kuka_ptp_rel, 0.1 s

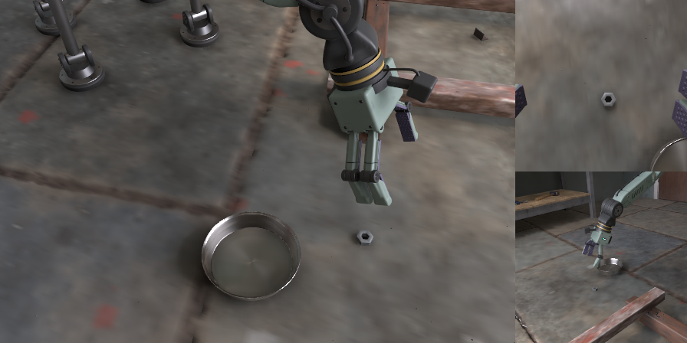R joints -139 -41 78 67 33 -39 -156, 782 120 169, 43 21 -88, 44 -90 0, 120. Torso joints 413. Camera 1039 -246 653, -56 33 -76, 53 85 -2

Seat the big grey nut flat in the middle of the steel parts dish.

PTP_REL {A1 0.13, A2 0.12, A3 -0.02, A4 -0.03, A5 -0.07, A6 0.07, A7 -0.11}
SET_torso({t1 -8.7})
